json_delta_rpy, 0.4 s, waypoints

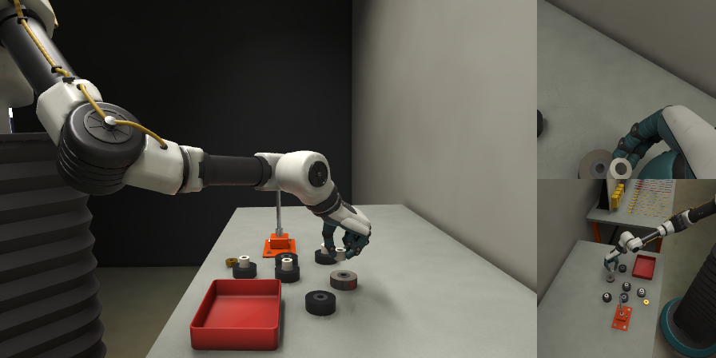R 467 -521 88, 20 28 -94, 82 -57 0, 16, tips 15 30 124, 24 61 126, 7 60 125, -10 43 56, -22 42 51. Base. Camera -146 -886 344, 73 67 -14, 67 -74 -3

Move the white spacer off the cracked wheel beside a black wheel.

{"arm": {"position": {"x": -83.2, "y": -31.4, "z": -2.4}, "rotation": {"roll": 0.1, "pitch": 0.0, "yaw": 10.4}, "grip": 0.01, "thumb": {"thumb_x": 2.1, "thumb_y": 11.1, "thumb_z": -3.0}, "index": {"index_x": -1.6, "index_y": -8.4, "index_z": -2.5}, "middle": {"middle_x": -0.2, "middle_y": -3.6, "middle_z": -1.4}, "ring": {"ring_x": -0.1, "ring_y": 0.2, "ring_z": -0.1}, "little": {"little_x": 0.7, "little_y": -0.8, "little_z": 0.7}}, "base": {"forward": 0.2, "left": 0.0, "turn_left": 0.0}}
